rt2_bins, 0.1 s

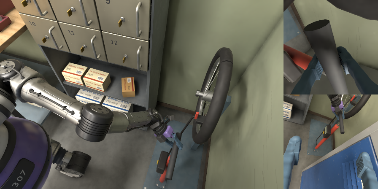R 400 -71 893, 31 79 -53, 94 -19 28, 100. L 655 357 626, 75 -19 -64, 65 0 76, 22. Camera 590 16 1492, -18 54 -82, 95 32 0

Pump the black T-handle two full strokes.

0 128 128 128 128 128 128 0 128 128 142 128 128 128 255
